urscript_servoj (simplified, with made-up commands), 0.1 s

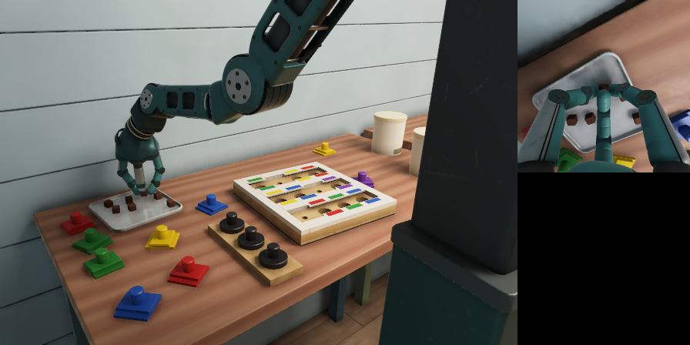R joints -22 31 53 16 -41 147, 589 219 26, 14 -4 -99, -70 -71 -7, 11, tips 0 -16 152, 14 8 153, 9 -5 135. Torso joints 772. Base. Camera -286 366 411, 82 -43 -37, -46 -89 0
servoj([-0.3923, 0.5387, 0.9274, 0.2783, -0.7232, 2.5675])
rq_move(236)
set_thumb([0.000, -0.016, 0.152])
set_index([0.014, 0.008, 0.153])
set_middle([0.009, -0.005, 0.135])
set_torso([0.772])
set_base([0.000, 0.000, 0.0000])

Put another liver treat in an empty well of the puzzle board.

servoj([-0.3453, 0.4742, 1.1270, 0.3147, -0.8800, 2.5270])
rq_move(255)
set_thumb([0.000, -0.010, 0.150])
set_index([0.006, 0.004, 0.149])
set_base([0.000, 0.000, -0.0004])
